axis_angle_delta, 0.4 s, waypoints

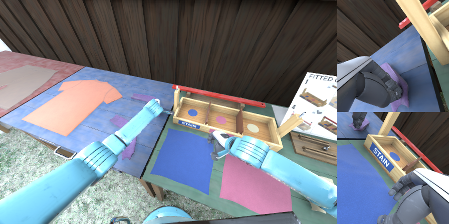R 377 -225 852, 1 11 -99, 99 -12 0, 45, tips 16 17 125, 21 77 125, 4 77 125. L 649 22 816, 18 1 -98, -98 -5 -18, 0, tips 14 -44 123, 21 -50 125, 6 -48 124. Base. Head -5 48. Camera 143 -6 1370, 67 -5 -74, -8 -100 0

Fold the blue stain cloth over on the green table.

right position: 0.0 0.0 0.0; gripper: 4.5; thumb: 0.0 0.0 0.0; index: 0.0 0.0 0.0; middle: 0.0 0.0 0.0
left position: -2.7 -0.8 4.1; rotation: -0.36 0.75 -0.55 1.8; gripper: 1.6; thumb: 0.1 1.8 0.1; index: 0.1 -1.6 0.0; middle: -0.1 -2.3 0.1
